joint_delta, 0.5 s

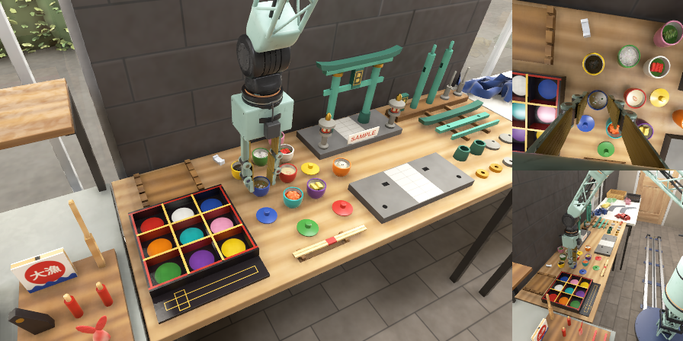R joints 89 53 96 0 31 1, 44 -826 855, 0 0 -100, -100 0 0, 50. Torso joints 188. Base. Camera 349 -229 1468, -33 -68 -66, -90 43 1

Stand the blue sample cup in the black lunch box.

R467461493500546532494
